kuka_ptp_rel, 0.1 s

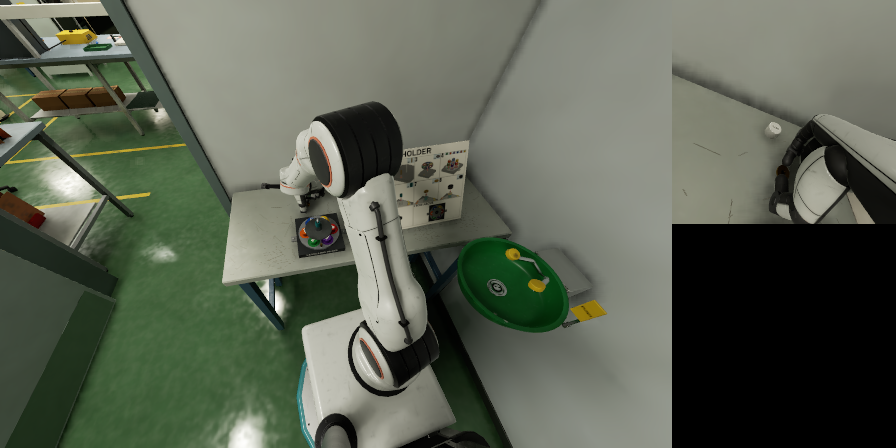R joints -13 26 112 -72 28 89, 671 69 5, 0 0 -100, 90 -44 0, 8, tips 25 46 155, 25 86 157, 9 64 89, -14 60 80, -31 59 72. Torso joints 518. Base. Head -16 52. Camera 14 136 717, 58 -17 -79, -28 -96 0

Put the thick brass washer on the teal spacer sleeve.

PTP_REL {A1 -0.82, A2 -2.37, A3 1.95, A4 -0.32, A5 2.41, A6 1.49}
GRIP(0.0)
SET_middle({middle_x 0.0, middle_y 0.1, middle_z 1.1})
